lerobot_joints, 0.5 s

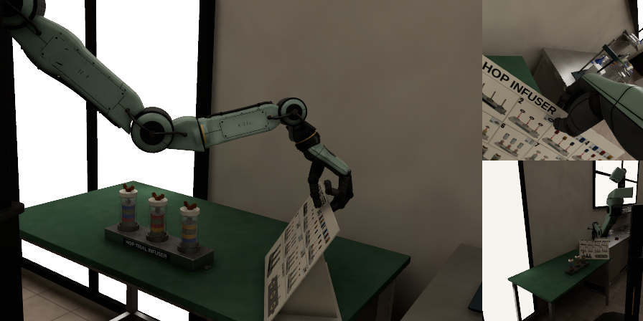R joints 64 42 63 -7 -72 13, 405 -681 261, -1 5 -100, 23 -97 -5, 21, tips 19 36 149, 30 76 150, 8 77 150, -14 48 80. Torso joints 821. Base. Camera -897 -817 660, 94 27 -23, 29 -96 5
{"j1.pos": 64.1, "j2.pos": 42.5, "j3.pos": 63.1, "j4.pos": -7.3, "j5.pos": -72.2, "j6.pos": 12.6, "grip.pos": 18, "thumb_x.pos": 19.5, "thumb_y.pos": 36.2, "thumb_z.pos": 148.8, "index_x.pos": 30.4, "index_y.pos": 76.3, "index_z.pos": 150.0, "middle_x.pos": 8.2, "middle_y.pos": 76.5, "middle_z.pos": 149.8, "ring_x.pos": -13.5, "ring_y.pos": 48.5, "ring_z.pos": 79.8, "t1.pos": 821.0, "forward.pos": 0.0, "left.pos": 0.0, "turn_left.pos": 0.0}

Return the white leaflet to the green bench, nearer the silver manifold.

{"j1.pos": 64.1, "j2.pos": 41.6, "j3.pos": 63.4, "j4.pos": -7.3, "j5.pos": -71.8, "j6.pos": 12.7, "grip.pos": 3, "thumb_x.pos": 19.6, "thumb_y.pos": 44.9, "thumb_z.pos": 148.8, "index_x.pos": 30.4, "index_y.pos": 66.7, "index_z.pos": 150.1, "middle_x.pos": 8.2, "middle_y.pos": 66.8, "middle_z.pos": 149.8, "ring_x.pos": -13.5, "ring_y.pos": 48.5, "ring_z.pos": 80.1, "t1.pos": 821.0, "forward.pos": 0.0, "left.pos": 0.0, "turn_left.pos": 0.0}
